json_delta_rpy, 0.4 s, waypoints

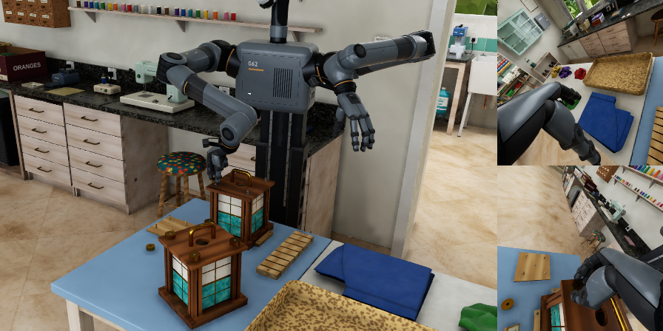R 479 -66 213, 4 -2 -100, -75 -66 -1, 19, tips 17 28 124, 25 64 125, 6 63 124, -13 42 57. L 451 337 390, 0 -1 -100, -71 -70 1, 96, tips 17 13 122, 29 -106 123, 6 -107 125, -18 -107 121. Base. Camera 1789 485 824, -88 -30 -37, -33 94 3

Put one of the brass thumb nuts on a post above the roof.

{"right": {"position": {"x": -0.2, "y": -0.4, "z": -9.6}, "grip": 0.04, "thumb": {"thumb_x": 2.0, "thumb_y": 15.3, "thumb_z": -4.1}, "index": {"index_x": -1.0, "index_y": -9.1, "index_z": -2.8}, "middle": {"middle_x": 0.0, "middle_y": -5.1, "middle_z": -2.1}, "ring": {"ring_x": 0.2, "ring_y": -0.7, "ring_z": 0.5}}, "left": {"position": {"x": -0.1, "y": -0.2, "z": 0.1}, "thumb": {"thumb_x": 0.0, "thumb_y": -0.1, "thumb_z": 0.0}}}
